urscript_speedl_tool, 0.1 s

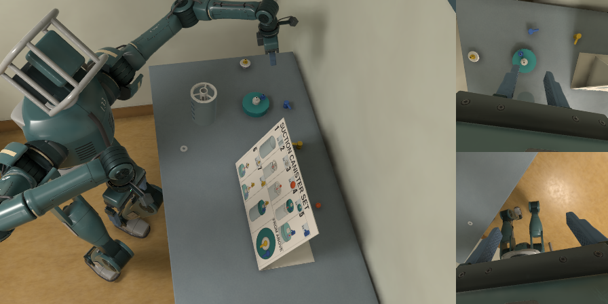R -214 1105 536, 0 100 0, -46 0 -89, 110. L 205 1193 1163, 20 98 1, 5 1 -100, 43. Base. Camera 1502, 3 84 54, 100 -4 0

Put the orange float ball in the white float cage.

speedl(in_tool([0.000, 0.000, 0.000, 0.00, 0.00, 0.00]), a=5) # right
rq_move(0) # right
speedl(in_tool([0.000, 0.000, 0.000, 0.00, 0.00, 0.00]), a=5) # left
rq_move(156) # left
set_base([0.131, -0.005, -0.59])
